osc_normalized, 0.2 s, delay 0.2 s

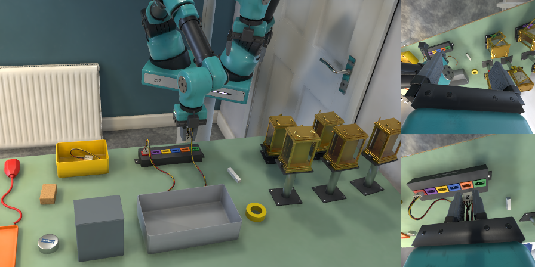R 693 89 92, 0 -1 -100, -47 88 -1, 20. L 540 217 333, 0 0 -100, 0 100 0, 94. Camera 1830 286 895, -82 -11 -57, -20 97 10

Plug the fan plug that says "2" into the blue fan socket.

[0.018, -0.038, -0.072, 0.000, 0.000, 0.000, 0.99, 0.000, 0.000, 0.000, 0.000, 0.000, 0.000, -1.00]
